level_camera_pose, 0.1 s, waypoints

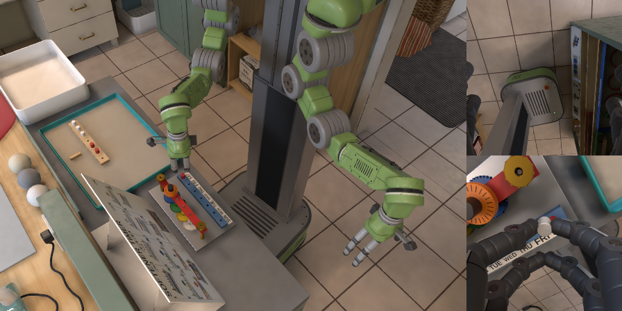R -138 1031 799, -1 100 0, -13 -1 99, 8, tips 18 -11 146, 18 13 146, -18 6 146, -18 -5 146. L 401 1010 527, 0 100 0, -86 0 -51, 126, tips 18 74 147, 18 -74 147, -18 -74 147, -18 74 147. Base. Camera 1135, 2 77 63, 100 -2 0
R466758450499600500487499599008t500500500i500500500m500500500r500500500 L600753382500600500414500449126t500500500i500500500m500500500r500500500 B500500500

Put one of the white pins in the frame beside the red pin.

R475766447500600500488500599000t500510496i500485494m500486493r500515492 L600753382500600501414500449126
